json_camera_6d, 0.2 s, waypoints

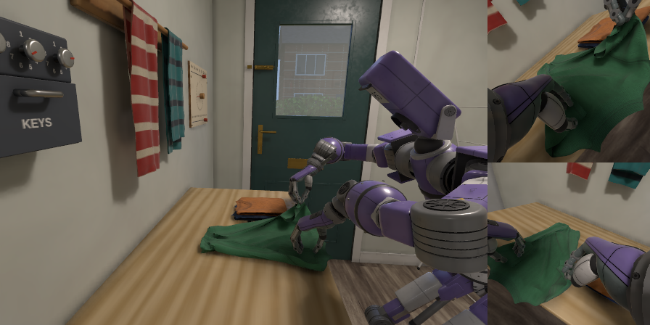R 217 143 961, 1 99 -13, -100 0 -8, 0, tips 15 49 120, 23 54 124, 3 55 124, -13 52 121. L 198 262 791, -3 96 27, 93 13 -35, 27, tips 15 -26 124, 21 -68 125, 4 -68 125, -12 -69 122. Base. Camera 449, 2 -98 -21
{"right": {"position": [0.217, 0.143, 0.961], "rotation": [0.084, -0.135, -0.987, -0.996, -0.003, -0.085], "gripper": 0.000, "thumb": [0.015, 0.049, 0.120], "index": [0.023, 0.054, 0.124], "middle": [0.003, 0.055, 0.124], "ring": [-0.013, 0.052, 0.121]}, "left": {"position": [0.198, 0.262, 0.791], "rotation": [0.367, -0.239, 0.899, 0.930, 0.129, -0.346], "gripper": 0.027, "thumb": [0.015, -0.026, 0.124], "index": [0.021, -0.068, 0.125], "middle": [0.004, -0.068, 0.125], "ring": [-0.012, -0.069, 0.122]}, "base": [0.000, 0.000, 0.000]}

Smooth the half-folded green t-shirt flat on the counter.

{"right": {"position": [0.217, 0.143, 0.961], "rotation": [0.084, -0.135, -0.987, -0.996, -0.003, -0.085], "gripper": 0.000, "thumb": [0.019, 0.065, 0.112], "index": [0.020, 0.042, 0.118], "middle": [0.004, 0.049, 0.121], "ring": [-0.013, 0.052, 0.121]}, "left": {"position": [0.198, 0.262, 0.791], "rotation": [0.367, -0.239, 0.899, 0.930, 0.128, -0.346], "gripper": 0.030, "thumb": [0.015, -0.025, 0.124], "index": [0.021, -0.069, 0.125], "middle": [0.004, -0.069, 0.125], "ring": [-0.012, -0.070, 0.122]}, "base": [0.000, 0.000, 0.000]}
